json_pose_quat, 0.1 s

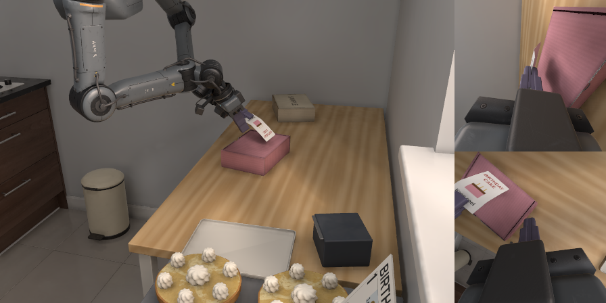R 396 -11 176, 46 18 -87, 35 -93 0, 0. L 419 147 156, 79 -44 -42, -37 20 -91, 0. Base. Camera 355 -1302 648, -1 92 -39, 100 0 -2
{"right": {"position": [0.396, -0.011, 0.176], "rotation": [0.046, -0.951, -0.174, -0.251], "gripper": 0.000}, "left": {"position": [0.419, 0.147, 0.156], "rotation": [0.273, -0.429, 0.726, -0.462], "gripper": 0.000}, "base": [0.000, 0.000, 0.000]}

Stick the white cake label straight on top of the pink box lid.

{"right": {"position": [0.397, -0.008, 0.151], "rotation": [0.048, -0.950, -0.175, -0.253]}, "left": {"position": [0.418, 0.147, 0.156]}}
